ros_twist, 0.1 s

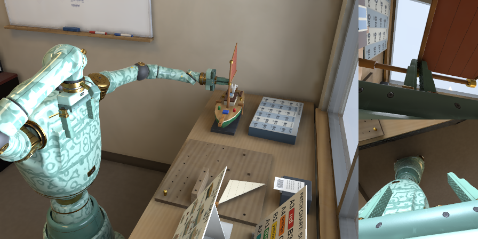R 302 -200 1279, 0 0 -100, 0 -100 0, 110. L 590 701 1086, 100 1 -1, 1 -1 100, 7. Base. Camera 884 -927 1800, -29 82 -50, 94 33 -1

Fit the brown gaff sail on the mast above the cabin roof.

right_twist: {linear: {x: 0.000, y: 0.000, z: 0.000}, angular: {x: 0.00, y: 0.00, z: 0.00}}
right_gripper: {position: 0.110}
left_twist: {linear: {x: 0.000, y: 0.000, z: -0.017}, angular: {x: 0.00, y: 0.00, z: 0.00}}
left_gripper: {position: 0.000}
cmd_vel: {linear: {x: 0.000, y: 0.000}, angular: {z: 0.00}}
